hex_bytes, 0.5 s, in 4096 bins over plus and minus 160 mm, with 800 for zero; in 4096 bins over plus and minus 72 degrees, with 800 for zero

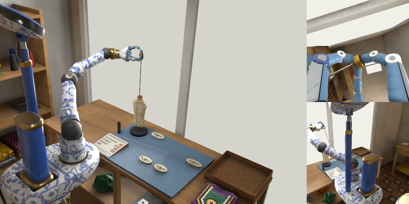R -45 524 1792, 95 -7 -29, -26 -70 -66, 16, tips 0 -17 132, 14 8 133, -13 7 132. Base. Camera 1960, 2 43 90, 100 -4 0

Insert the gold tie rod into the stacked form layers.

8118057E37FA801833FDA800800800800800800800800800800800800
